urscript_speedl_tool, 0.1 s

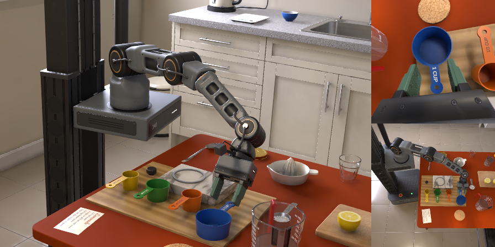R 132 732 1443, -34 76 -56, -85 -1 52, 52. Base. Camera 818, 1 35 94, 100 -4 0

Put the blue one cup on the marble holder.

speedl(in_tool([0.000, 0.000, 0.000, 0.00, 0.00, 0.00]), a=5)
rq_move(113)
set_base([0.000, 0.000, 0.00])
